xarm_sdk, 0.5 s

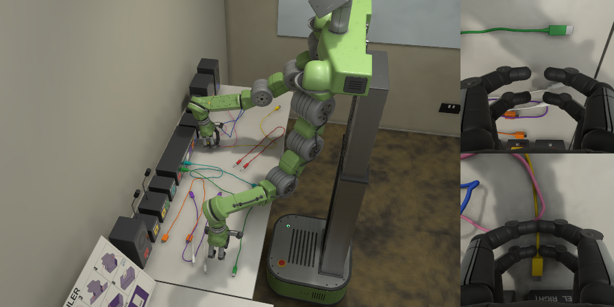R 549 -103 854, -26 0 -97, -2 100 0, 0, tips 19 -6 132, 18 5 132, -18 8 130, -18 -8 130. L 349 526 924, 0 0 -100, 0 100 0, 14, tips 19 15 130, 18 -15 130, -18 -16 130, -18 15 130. Base. Camera 60 1323 2249, 20 -69 -70, -97 -24 -4
right.set_servo_cartesian([549.2, -102.7, 854.3, 179.9, -14.8, -178.9])
right.set_gripper_position(0)
right.move_thumb(18.6, -5.7, 131.6)
right.move_index(18.4, 5.1, 132.4)
right.move_middle(-18.4, 8.4, 130.3)
right.move_ring(-18.4, -8.1, 130.4)
left.set_servo_cartesian([349.2, 526.5, 923.9, -179.8, 0.2, -179.7])
left.set_gripper_position(97)
left.move_thumb(18.5, 15.2, 130.4)
left.move_index(18.4, -15.2, 130.4)
left.move_middle(-18.4, -15.5, 130.4)
left.move_ring(-18.4, 15.4, 130.5)
base.move(0.0, 0.0, 0.0)

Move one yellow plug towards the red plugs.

right.set_servo_cartesian([549.8, -102.9, 878.8, 179.9, -15.1, -178.8])
right.set_gripper_position(3)
right.move_thumb(18.6, -0.6, 128.5)
right.move_index(18.4, -4.4, 126.9)
right.move_middle(-18.4, 3.4, 127.3)
right.move_ring(-18.4, -3.1, 127.4)
left.set_servo_cartesian([349.4, 526.5, 923.8, -179.8, 0.2, -179.8])
left.set_gripper_position(96)
left.move_thumb(18.5, 15.1, 130.4)
left.move_index(18.4, -15.8, 130.6)
left.move_middle(-18.4, -15.3, 130.3)
left.move_ring(-18.4, 16.0, 130.6)
